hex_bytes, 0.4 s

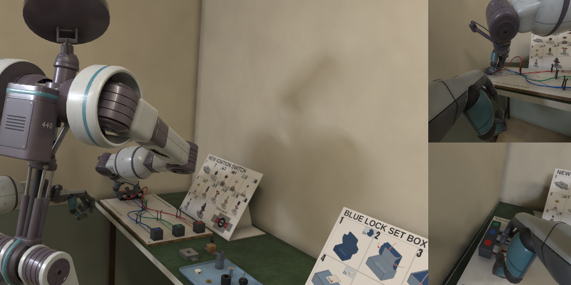R -390 641 2035, -15 92 36, 86 -5 50, 12, tips 23 36 134, 26 81 136, 9 56 88. L -507 670 1825, 57 82 4, -32 26 -91, 10, tips 24 -37 134, 26 -79 136, 9 -54 93. Base. Camera 1481, 1 17 99, 100 -6 0

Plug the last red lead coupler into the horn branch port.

80A8027E9800800800E5980F8077FF8008008008007F481D800800800800800800EB0800800800800800800800800800800800800
